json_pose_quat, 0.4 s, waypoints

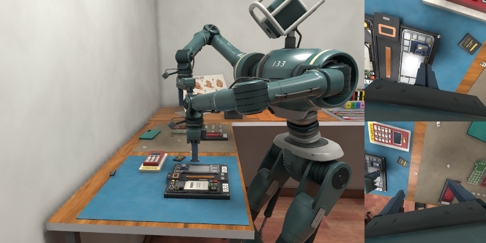R 362 -263 210, 1 0 -100, 0 -100 0, 110. L 411 -30 49, 0 -1 -100, -43 -90 0, 4. Base. Camera 756 898 429, -30 -92 -23, -95 32 -4
{"right": {"position": [0.362, -0.263, 0.210], "rotation": [0.002, -1.000, 0.001, -0.004], "gripper": 0.110}, "left": {"position": [0.411, -0.030, 0.049], "rotation": [0.002, 0.976, -0.218, 0.003], "gripper": 0.004}, "base": [0.000, 0.000, 0.000]}

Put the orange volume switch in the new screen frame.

{"right": {"rotation": [0.000, -1.000, 0.000, 0.000]}, "left": {"position": [0.411, -0.030, 0.046], "rotation": [0.000, 0.976, -0.218, 0.001], "gripper": 0.006}}
